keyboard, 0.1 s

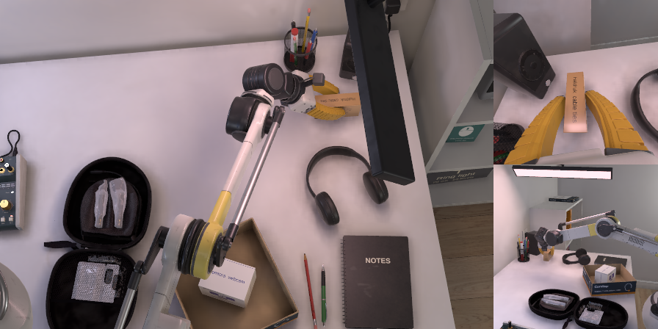R 168 1513 777, 68 72 14, 20 1 -98, 39. Camera 1553, -3 93 38, 100 4 0

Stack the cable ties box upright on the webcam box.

> x9
